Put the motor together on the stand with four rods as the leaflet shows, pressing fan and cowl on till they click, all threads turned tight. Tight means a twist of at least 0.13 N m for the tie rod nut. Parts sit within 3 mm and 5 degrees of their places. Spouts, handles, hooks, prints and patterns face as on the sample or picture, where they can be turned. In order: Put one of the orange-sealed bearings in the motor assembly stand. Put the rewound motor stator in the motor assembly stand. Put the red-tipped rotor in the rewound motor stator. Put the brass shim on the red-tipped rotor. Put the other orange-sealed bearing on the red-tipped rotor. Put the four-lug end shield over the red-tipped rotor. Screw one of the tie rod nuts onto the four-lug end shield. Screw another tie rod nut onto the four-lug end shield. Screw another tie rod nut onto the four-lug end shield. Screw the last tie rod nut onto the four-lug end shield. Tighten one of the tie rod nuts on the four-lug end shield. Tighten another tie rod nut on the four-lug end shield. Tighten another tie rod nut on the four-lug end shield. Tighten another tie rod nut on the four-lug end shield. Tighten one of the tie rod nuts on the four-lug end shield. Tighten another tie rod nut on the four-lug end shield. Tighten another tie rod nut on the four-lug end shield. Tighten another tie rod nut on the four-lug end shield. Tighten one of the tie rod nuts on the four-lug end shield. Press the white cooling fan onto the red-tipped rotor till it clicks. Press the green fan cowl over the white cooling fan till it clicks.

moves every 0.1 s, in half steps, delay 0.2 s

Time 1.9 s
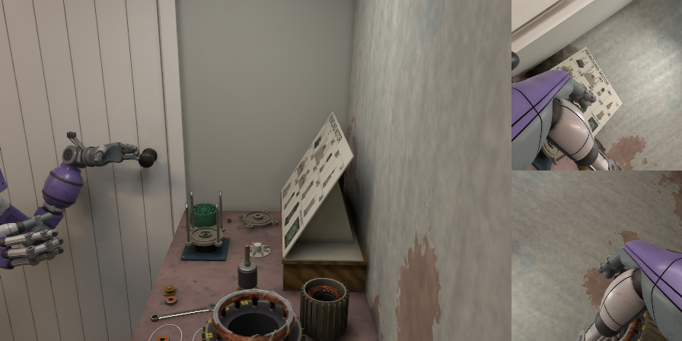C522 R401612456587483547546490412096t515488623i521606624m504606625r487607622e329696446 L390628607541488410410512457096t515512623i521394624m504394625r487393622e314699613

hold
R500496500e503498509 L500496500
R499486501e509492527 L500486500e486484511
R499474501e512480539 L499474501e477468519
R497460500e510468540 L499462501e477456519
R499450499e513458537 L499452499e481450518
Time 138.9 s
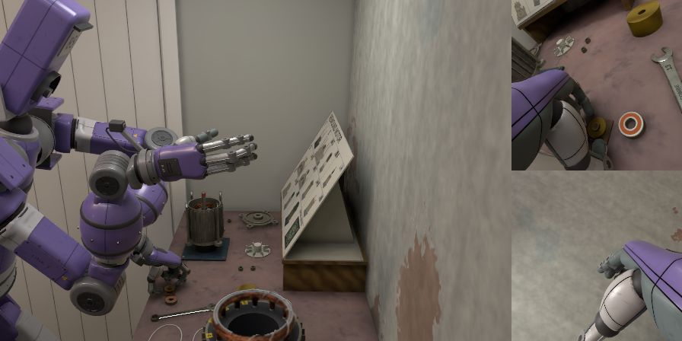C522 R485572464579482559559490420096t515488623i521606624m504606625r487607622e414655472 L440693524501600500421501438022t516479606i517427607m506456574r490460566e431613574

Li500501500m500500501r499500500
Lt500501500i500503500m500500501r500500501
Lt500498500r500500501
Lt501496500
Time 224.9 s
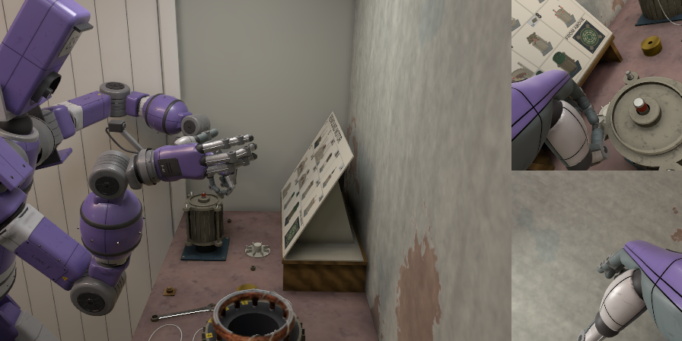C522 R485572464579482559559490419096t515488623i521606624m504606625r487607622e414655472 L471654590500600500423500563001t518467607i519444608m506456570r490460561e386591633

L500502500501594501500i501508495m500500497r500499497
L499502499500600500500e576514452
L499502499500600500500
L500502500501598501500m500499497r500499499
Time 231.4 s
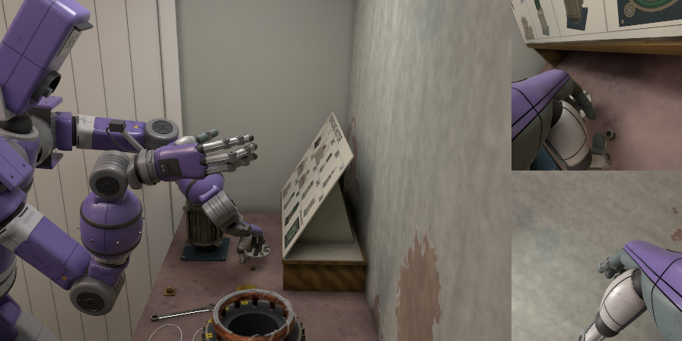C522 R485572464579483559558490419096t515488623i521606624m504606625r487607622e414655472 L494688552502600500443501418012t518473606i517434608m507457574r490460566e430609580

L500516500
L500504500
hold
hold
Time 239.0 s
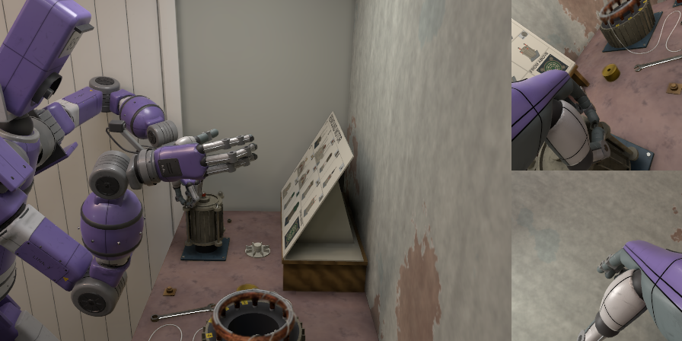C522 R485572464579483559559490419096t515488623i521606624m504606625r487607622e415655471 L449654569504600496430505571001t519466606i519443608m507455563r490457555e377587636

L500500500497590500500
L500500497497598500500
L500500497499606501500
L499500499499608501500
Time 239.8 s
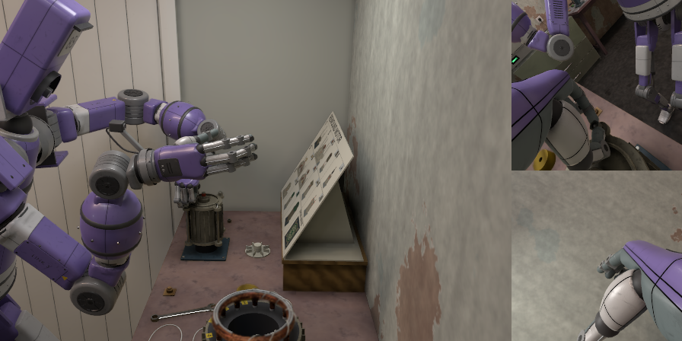C522 R485572464579483559558490419096t515488623i521606624m504606625r487607622e414655472 L448654568496600495555506583001t519465606i518443608m507455563r490457555e404594623

L499500501500610500500
L499500501501608499500e543480443
L499500501501606499500t499495498e532466450
L499500501503588500500e522456457
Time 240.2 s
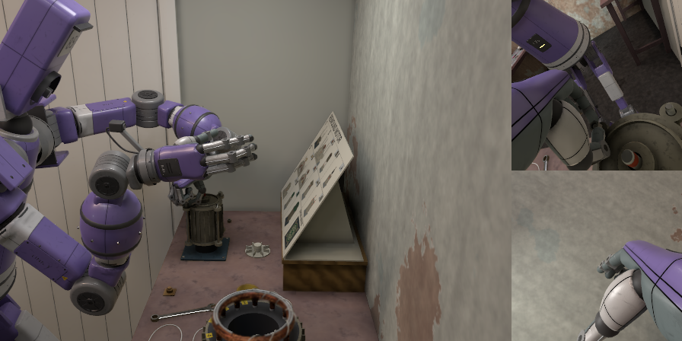C522 R485572464579483559558490419096t515488623i521606624m504606625r487607622e414655472 L447654568494600498598507519001t519465606i518443608m507455563r490457555e418593609

L500500500501562501500
L500500500500534500500
hold
hold
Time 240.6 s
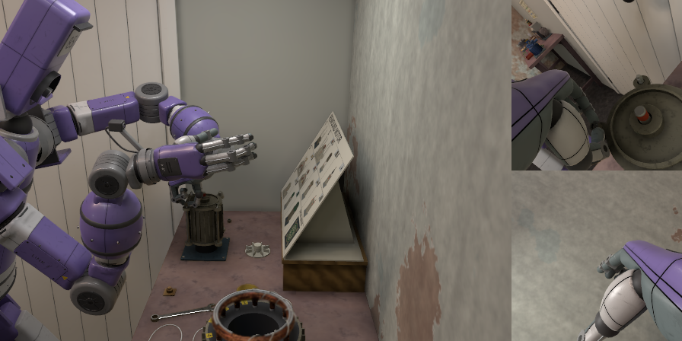C522 R485571464579482559558490419096t515488623i521606624m504606625r487607622e414655472 L447654568494600503589507456002t519466607i518443608m507455563r490457555e423586600

hold
L501498499t500498499i501504498
Lt500500499i500501500
L500496500497500497500t500501500i500499500
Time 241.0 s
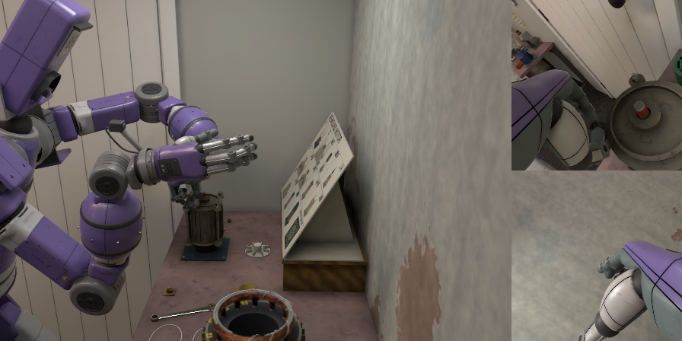C522 R485572464579482559559490420096t515488623i521606624m504606625r487607622e414655472 L447654568494600503587507451002t519466607i518443608m507455563r490457555e423586600

L500496500494500494500t500502500i500498499e493488510
L499496501496500493500t500503501i500498499
L499496501497496494500t500503500i500498500
L500498500497478497500t500503500i499496500m500500501r500500501
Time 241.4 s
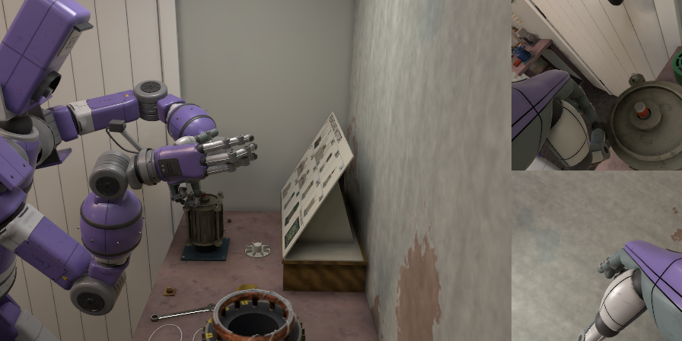C522 R485572464579483559559490420096t515488623i521606624m504606625r487607622e414655472 L447653568497600501587503451005t519467607i518441608m507455563r490457555e422585601

L500500500499454499500t499501500i499496500m500501505r500501505
L501502499500426500500t499500500m500502507r500502508e487506521
L503500500500404500500m500502508r500503507
L503500500500394500500m500500506r500501505
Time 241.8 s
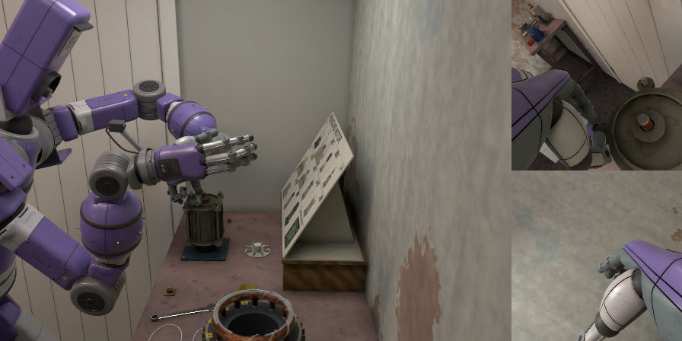C522 R485572464579483559559490420096t515488623i521606624m504606625r487607622e414655472 L447653568500600500596500473009t518470607i518437608m507456566r490458558e420585604

L503500500500394500500m500500504r500500503e462508550
L503500500500396500500
L503498500500396500500e440500559
L501498501499392501500
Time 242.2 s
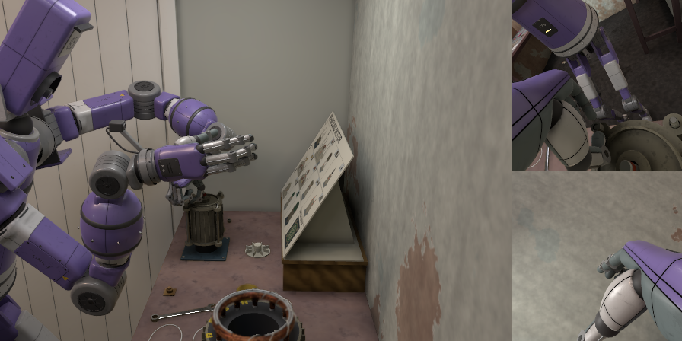C522 R485572464579483559559490420096t515488623i521606624m504606625r487607622e415655472 L448653568500600500587500549009t518470607i518436608m507457573r490460565e414587613

L501500501500394500500e423492559
L500502503500394500500
L501500501499396499500
L500500503499402499500e427492539
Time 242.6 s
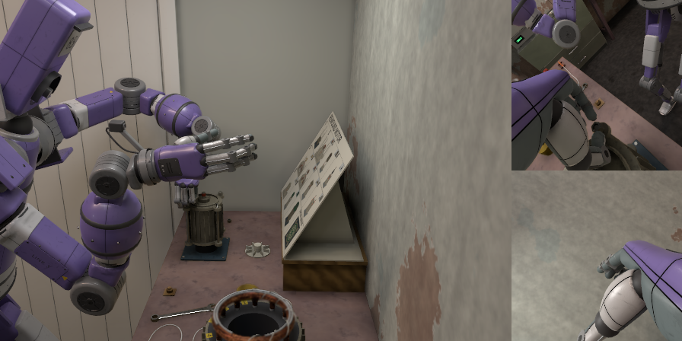C522 R485572464579482559559490420096t515488623i521606624m504606625r487607622e414655472 L449653568499600501526499597009t518470607i518436608m507457574r490460566e400586625

L500498503501408499500
L500500503500416500500
L500500500499422499500m500500501
L497500500500426500500e473508512
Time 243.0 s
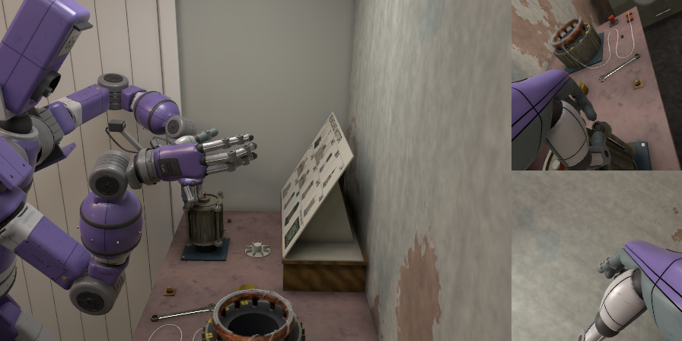C522 R485572464579482559559490420096t515488623i521606624m504606625r487607622e414655472 L449653569499600501457499590009t518470607i518436608m507457574r490460566e385584633

L497500500500426500500e481528512
Re506502500 L500500503500422500500e493536507
Re501500501 L503498503500420500500e511532500
L501498501500412500500
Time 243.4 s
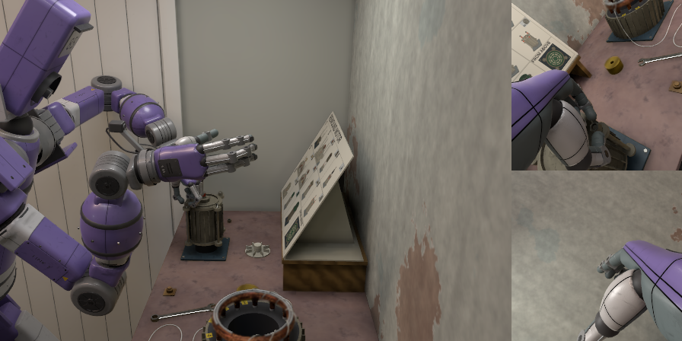C522 R485572464579483559559490420096t515488623i521606624m504606625r487607622e415655472 L448653569499600500415499553008t518470607i518436608m507457574r490460566e379586635

L501500501501402499500
L500500500501394499500
L499500501500392500500
L497500500500392500500e601482435
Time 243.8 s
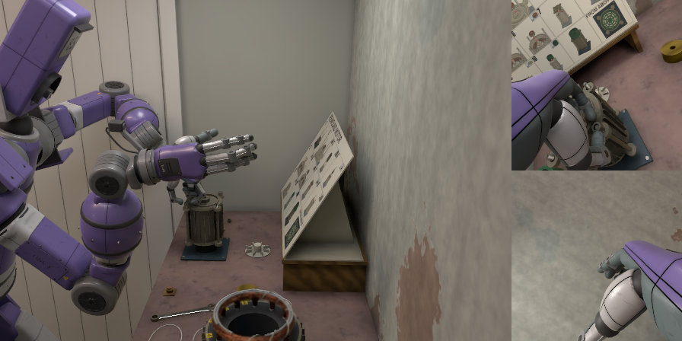C522 R485572464579483559558490419096t515488623i521606624m504606625r487607622e415655472 L448653569499600500401499489008t518470607i518436608m507457574r490460566e386590633

L497502500503394500500
L499502499503394503500e586478422
L497502497501394504500e573456417
L499498499503410503500e551444429
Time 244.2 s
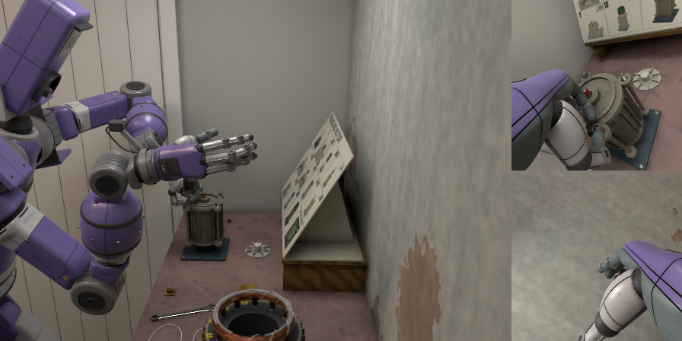C522 R485572464579482559558490419096t515488623i521606624m504606625r487607622e414655472 L447653569500600499438499422008t518470607i518436608m507457574r490460566e406588621

L497500500503430503500e532464450
L499498501501460501500
hold
L500500500500498500500
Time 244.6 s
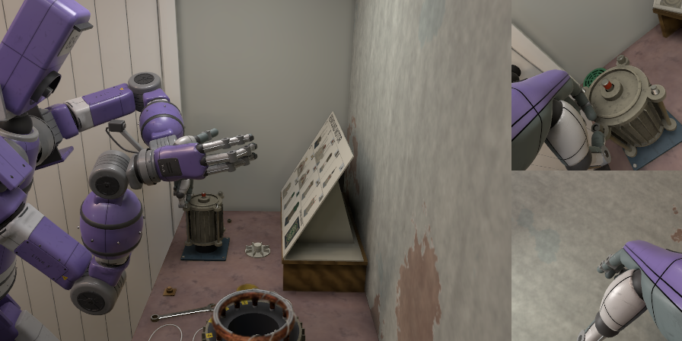C522 R485572464579482559558490419096t515488623i521606624m504606625r487607622e414655472 L447653569500600500493500400008t518470607i518436608m507457574r490460566e417580607

hold
Lt500498500i500502500
Lt500495500i501505500
L500502500
L500504500i501505500
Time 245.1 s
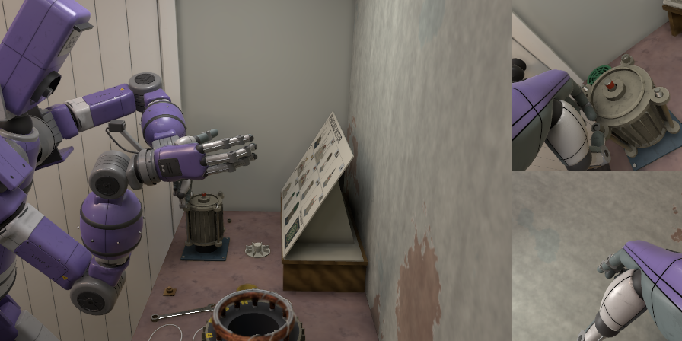C522 R485572464579482559559490420096t515488623i521606624m504606625r487607622e414655472 L447653569500600500496500400007t518469607i518437608m507457574r490460566e418580607

Lt500503500i500505500
L500504503i500505500
Lt500499499i500502499
L500504500500518500500t501494497i501503497m500500497r500500498e496494504
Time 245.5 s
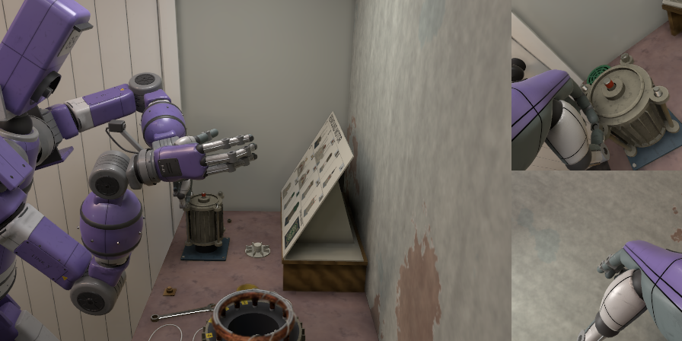C522 R485572464579482559559490420096t515488623i521606624m504606625r487607622e414655472 L447653569500600500496500400003t518468607i518442608m507457574r490460566e418580606

L501502499500542500500r500500497
L501500501500570500500t500493497i501504498m500500497
L503500503499592499500i501506498m500500497r500500497e455486546
L503500503499604499500t500493497m500500497r500500497
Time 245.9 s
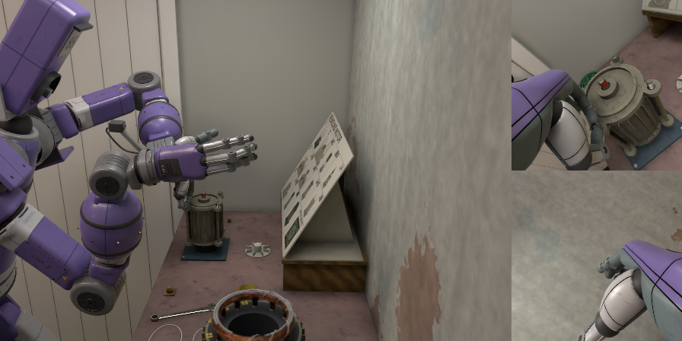C522 R485572464579482559559490420096t515488623i521606624m504606625r487607622e414655472 L447654569499600500475500403001t518466606i519443607m507457572r490459563e416579608

L504500502500608500500i501507497m500500497
L503500500500608500500t501492496i501507496m500500497r500500497e409526578
L503500500499610499500m500500497e396542579
L503500500497604500500m500500497r500499497e398548564
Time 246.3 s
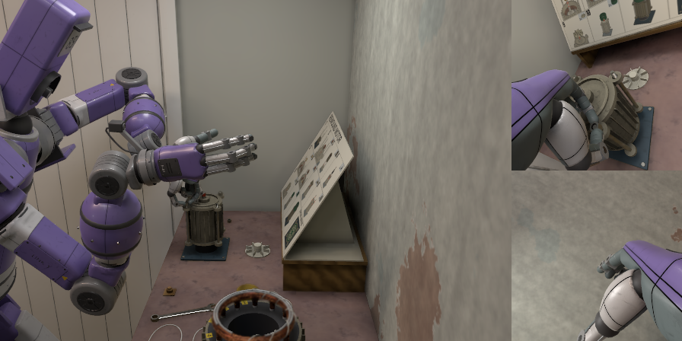C522 R485572464579482559559490420096t515488623i521606624m504606625r487607622e414655472 L448654569499600500414499448001t517466606i519443608m507457568r490459560e404578620

L503500500500600500500
L501500499499592499500m500499498
L501500499497582500500m500499498r500499499
L501500499497576500500
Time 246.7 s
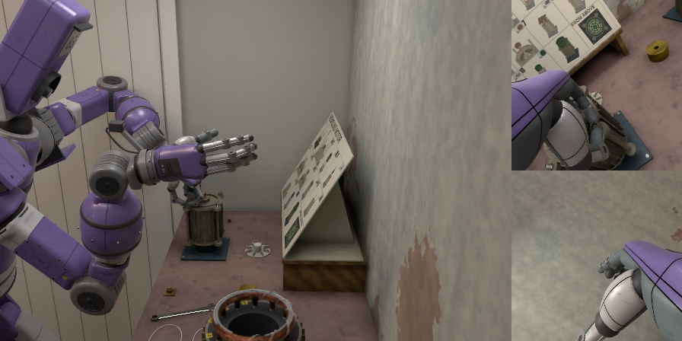C522 R485572464579483559559490420096t515488623i521606624m504606625r487607622e414655472 L448654569499600501402499522001t518466606i518443608m507457565r490459557e384586634

L501500499500574500500
L501500499500574500500
Re500500500 L501500499499572499500e518522496
L501500499499582499500e528542492
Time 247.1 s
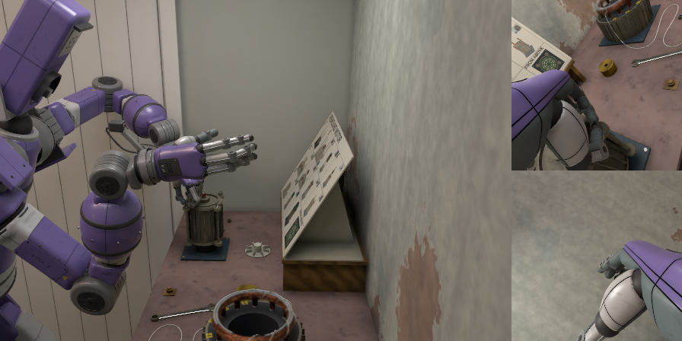C522 R485572464579483559559490420096t515488623i521606624m504606625r487607622e414655472 L448654569499600500429499571001t518466606i518443608m507456563r490458556e380587635

L500500497500594500500
L500500497500604500500
L500500497500608500500
L499500499500610500500
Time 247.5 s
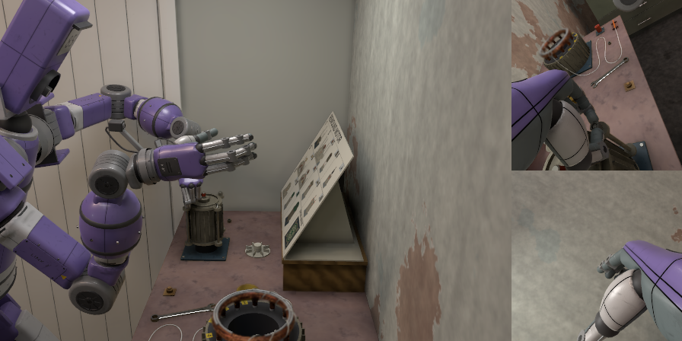C522 R485572464579483559558490419096t515488623i521606624m504606625r487607622e414654472 L449654568500600500485500599001t518466606i518443608m507456563r490458556e387592633

L499500499500610500500e581504446
L499500499500608500500
L497500500503608500500e571492438
L497500500503608500500e558484439
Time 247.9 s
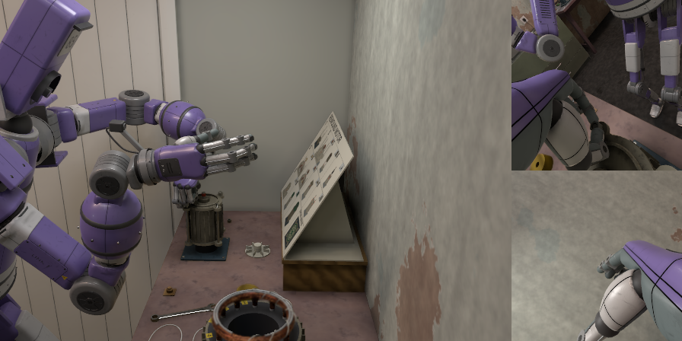C522 R485572464579483559559490419096t515488623i521606624m504606625r487607622e414655472 L448654568500600499561501579001t518466606i518443608m507456563r490458556e403595624

L497500500503610500500
L496500501501610499500e542486449
L497500503501610499500e532468456
L497500503501596499500t500493497i502508496m500499499r500499499e524456461
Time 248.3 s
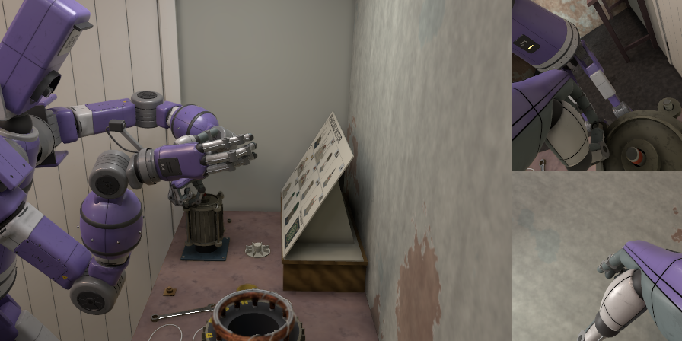C522 R485572464579482559558490419096t515488623i521606624m504606625r487607622e414655472 L448654568499600499599501511001t518466606i518443608m507456563r490458556e416593611

L499498501501572499500e512462475
L500498503501546499500
hold
hold
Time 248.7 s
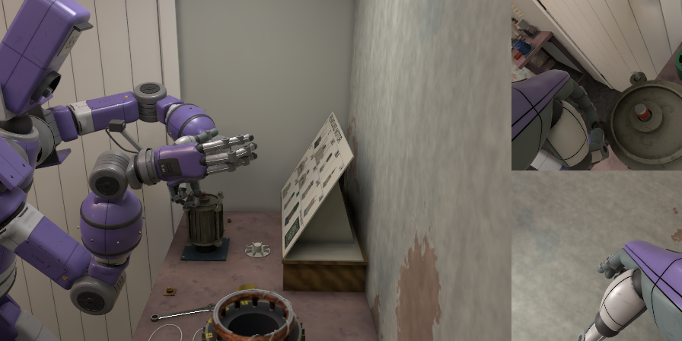C522 R485572464579482559559490419096t515488623i521606624m504606625r487607622e414655472 L447654568499600499587500451002t518466606i520443608m507455562r490457555e421586604

L500500500501500499500
hold
Lt500495498i500506497
L501498501t500499499i500502499
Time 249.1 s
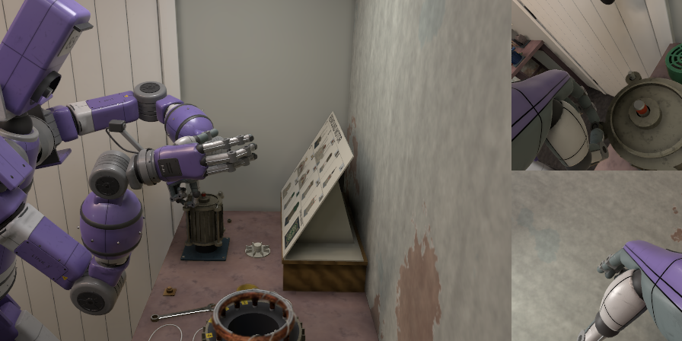C522 R485572464579482559559490420096t515488623i521606624m504606625r487607622e414655472 L447654568500600500585500447002t517466606i520443608m507455562r490457555e421586603

L500496500t500501500i500499500
L500494500t500502500
L500494500500496500500t500502500i500498500
L500496500500476500500t500503500i500498499
L501500499500450500500t500503500i500496500e496500507
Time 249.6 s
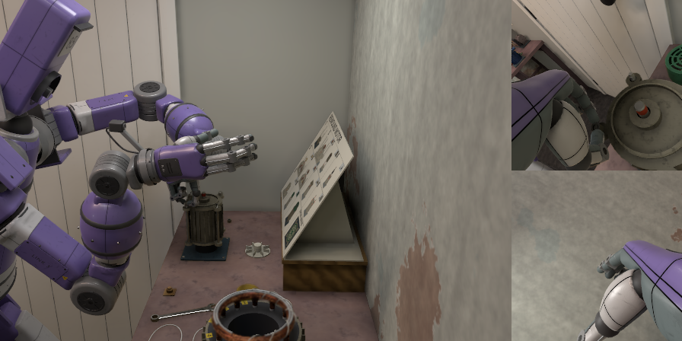C522 R485572464579482559559490420096t515488623i521606624m504606625r487607622e414655472 L447653568500600500585500447004t517468607i519442608m507455562r490457555e421585603

L501502499500420500500t500502500i499495500m500501505r500502504
L503500500500400500500m500501506r500501505
L503500500499392501500t500499500i499498500m500500506r500501505e469510543
L503500500500390500500m499500506r500501506
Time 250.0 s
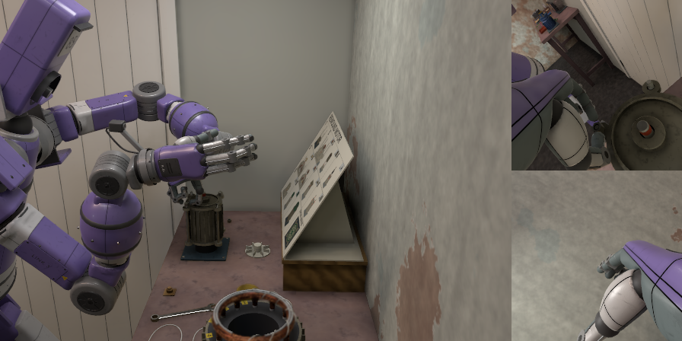C522 R485572464579482559559490420096t515488623i521606624m504606625r487607622e414655472 L447653568500600500599500488009t517471607i519437608m507456565r490458557e420586605

L503500500500392500500m499500505r500501505e449500557
L501500499500390500500m500501504r500501504
L501498501500390500500m500501503
L501500501500392500500e421496562
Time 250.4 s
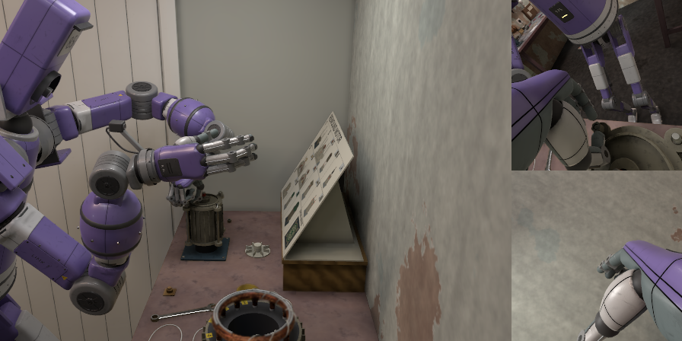C522 R485572464579482559559490420096t515488623i521606624m504606625r487607622e414655472 L448653568500600500576500565009t517470607i518436608m506456572r490459564e412588615

L503500503499394499500m500500501r500500501
L501498501499394499500
L500498503499398499500e424490539
L500500503500406500500
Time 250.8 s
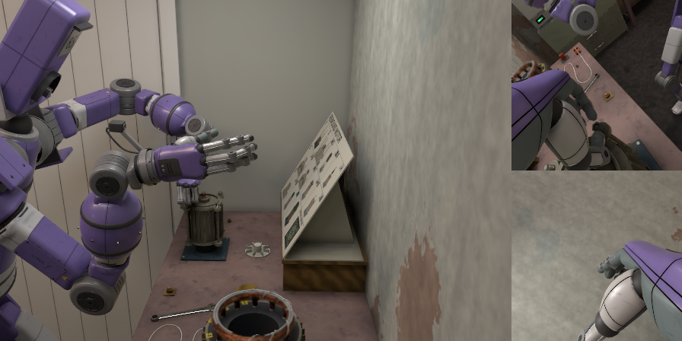C522 R485572464579482559559490420096t515488623i521606624m504606625r487607622e414655472 L449653568499600501506499600008t517470607i518436608m506457574r490460566e396587628

L499500501500416500500
L497500500500422500500
Re501500499 L499500501500426500500e473514512
Re503500497 L499500501500424500500e481532509
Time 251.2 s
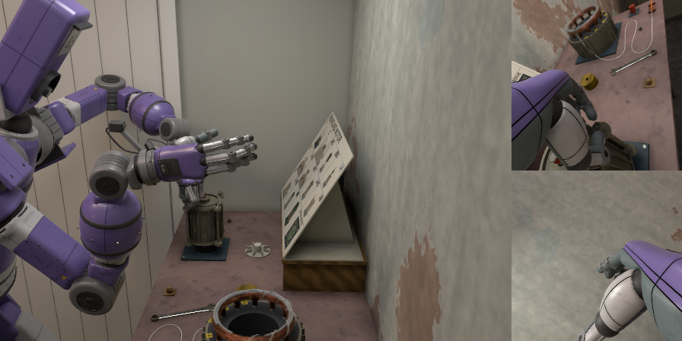C522 R485572464579482559559490420096t515488623i521606624m504606625r487607622e414655472 L449653569499600501443499582008t517470607i518436608m506457574r490459566e383585634

L500500503500420500500e496536504
L501498501500416500500e513530499
L501498501500408497500
L501498501500398497500
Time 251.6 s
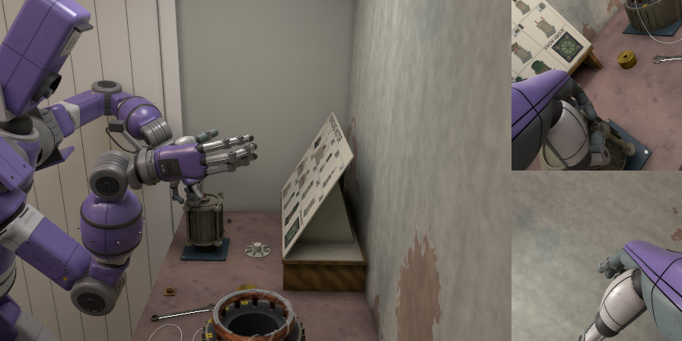C522 R485572464579483559559490420096t515488623i521606624m504606625r487607622e415655472 L448653569498600500408498538008t517470607i518436608m506457574r490459566e379590636

L500500500500392500500
L500500500501390501500e606488441
L499502501501390501500e605484428
L497502500501388501500e598482421
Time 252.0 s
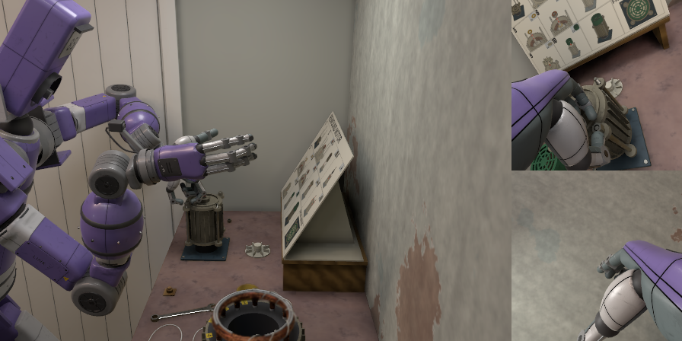C522 R485572464579483559558490419096t515488623i521606624m504606625r487607622e415655472 L448653569499600499406499465008t517470607i518436608m506457574r490459566e391592631

L496504498503388503500e587464417
L497500497503394503500e569442418
L499498499503412503500e546438432
L497498500503432503500e530452447
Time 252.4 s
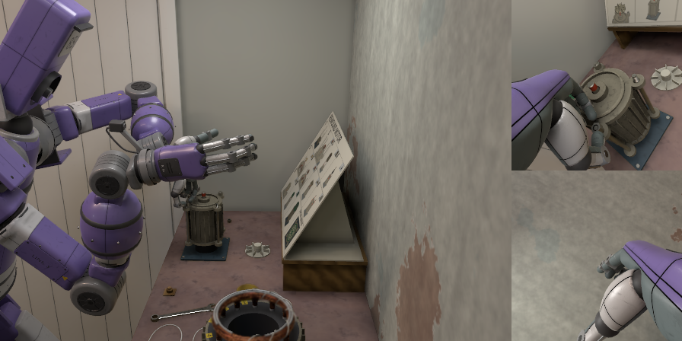C522 R485572464579482559558490419096t515488623i521606624m504606625r487607622e414655472 L448653569500600499460499408008t517470607i518436608m506457574r490459566e411587616

L499498501501460501500
hold
hold
hold
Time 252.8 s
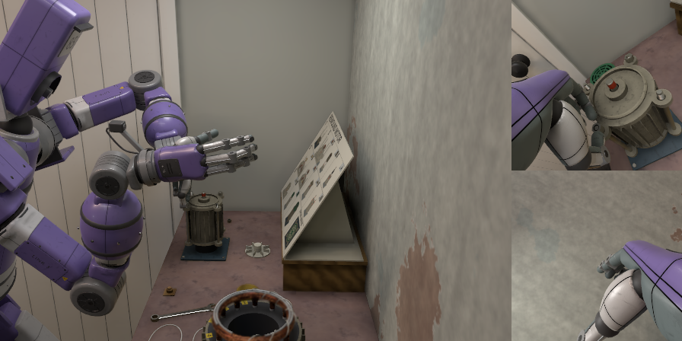C522 R485572464579483559559490419096t515488623i521606624m504606625r487607622e414655472 L447653569500600500502500400008t517470607i518436608m506457574r490459566e418578605

L500502500t500498500i500503500
L500504500t500495500i500505500
L500504500i500505500
Lt500498500i500505500
L500504500500502500500t500503500i500505500
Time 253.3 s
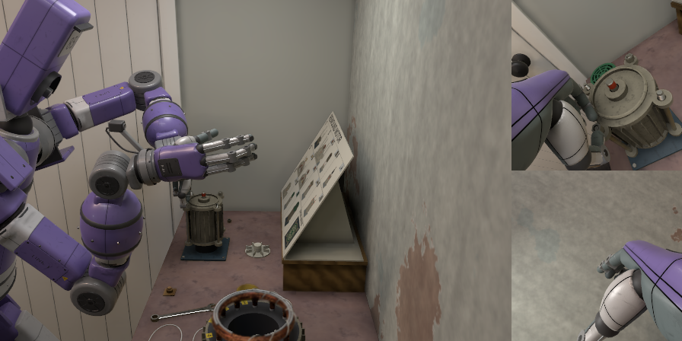C522 R485572464579482559559490420096t515488623i521606624m504606625r487607622e414655472 L447653569499600500501500400005t517468607i518438608m506457574r490459566e418578605

L500504500500506500500i501505500
L501504501500524500500t500500499i500501499
L501500501500546500500t501495498i501504497m500500498r500500498e485488517
L501500501499574499500t501492497i501506496m500500497r500500497
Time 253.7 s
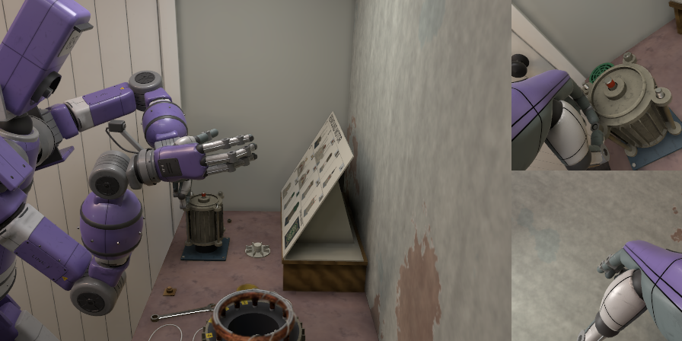C522 R485572464579483559559490420096t515488623i521606624m504606625r487607622e414655472 L447654569499600500499500400004t517469607i518443609m506457574r490459566e418579605

L501500501499598499500t501492497i502507496m500500497e453488550
L501498501500606500500t501492497i502508496m500500497r500500497
L503500500500608500500m500500497r500500497
L503500500499606499500t500492496m500500497e407534582
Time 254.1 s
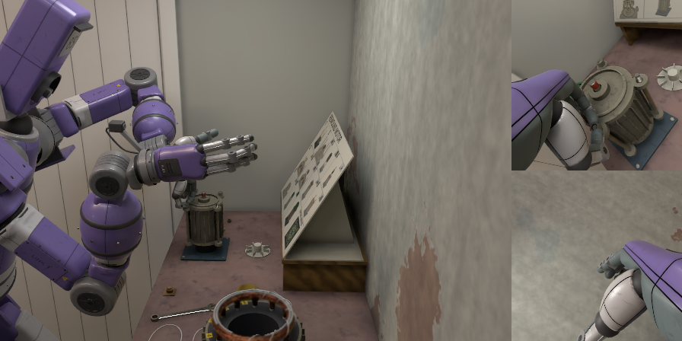C522 R485572464579482559559490420096t515488623i521606624m504606625r487607622e414655472 L448654569500600500450499413002t518467606i519444608m506457572r490459564e412576612

L501500499499606499500i500508496m500500497r500500497e397552581
L501500499500608500500
L503500500500602500500m500500497r500499497
L503500500499592501500
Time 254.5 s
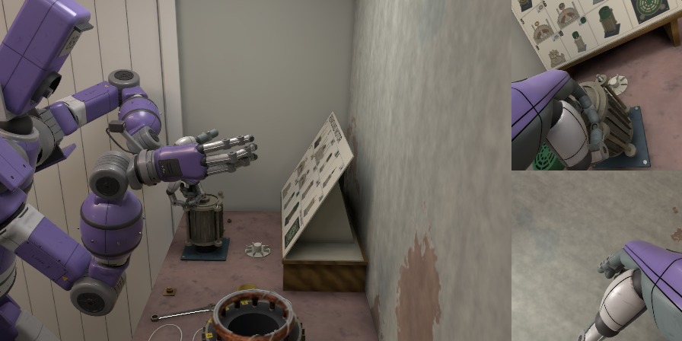C522 R485572464579483559559490420096t515488623i521606624m504606625r487607622e414655472 L448654569500600500403499476001t517466606i519443608m506457568r490459560e393582629

L500500500499582501500m500500497r500499498
L501500499497574500500
L501500499497572500500
Re499500499 L503500500500570500500i502509495m500499499r500499499e510516499
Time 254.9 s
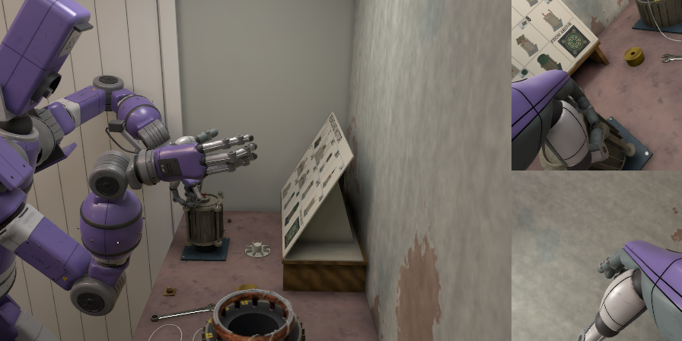C522 R485572464579483559559490420096t515488623i521606624m504606625r487607622e414655471 L448654569499600501410499544001t517466606i518443609m506457565r490458557e380586635

L503500500500574500500e518532496
L501500499500582500500e534540490
L500500497500590500500
L499500499499598501500
